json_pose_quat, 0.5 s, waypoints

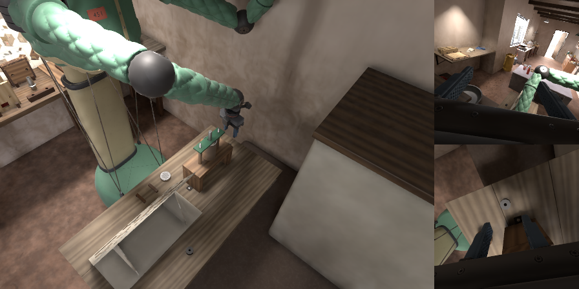R 650 195 132, 0 7 -100, 99 -17 -1, 52. L 702 409 855, 41 -91 -7, -91 -42 0, 110. Camera 1096 -593 1084, -35 54 -76, 79 60 6
{"right": {"position": [0.650, 0.195, 0.132], "rotation": [0.026, -0.765, -0.643, -0.021], "gripper": 0.052}, "left": {"position": [0.702, 0.409, 0.855], "rotation": [0.367, 0.615, -0.397, 0.574], "gripper": 0.110}}

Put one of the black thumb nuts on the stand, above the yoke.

{"right": {"position": [0.647, 0.204, 0.015], "rotation": [-0.001, -0.777, -0.630, 0.004]}, "left": {"rotation": [0.368, 0.614, -0.397, 0.574]}}
